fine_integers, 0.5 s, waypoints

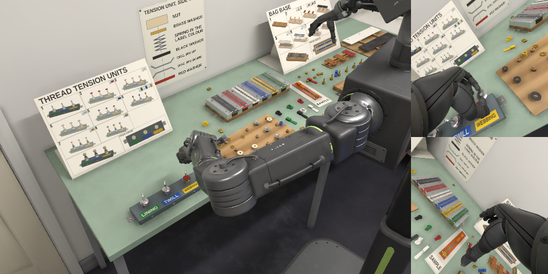R 441 -358 291, 0 0 -100, 100 0 0, 81, tips 13 -10 103, 18 89 104, 3 90 105, -11 90 102, -24 88 86. L 478 312 90, -2 -14 -99, -99 13 0, 10, tips 15 -22 90, 15 -53 92, 6 -36 59, -8 -34 52, -18 -33 47. Base. Camera -157 873 933, 54 -53 -65, -72 -69 -4
44135,-35812,29108,-22193,-22195,-6,8060,1255,-1037,10329,1775,8900,10427,331,8963,10528,-1054,8991,10218,-2367,8785,8576,47774,31152,8984,19984,-22813,1332,977,1460,-2232,9040,1463,-5299,9214,561,-3639,5901,-809,-3392,5226,-1783,-3329,4733,0,0,0

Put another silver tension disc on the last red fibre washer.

44148,-35813,29107,-22187,-22188,4,8060,1252,-1034,10329,1776,8898,10428,330,8961,10529,-1056,8989,10218,-2368,8783,8577,49073,34790,8086,20064,-22800,1350,797,1359,-2334,9039,1463,-5097,9014,560,-3640,5848,-815,-3398,5256,-1715,-3354,4792,9,-1,3
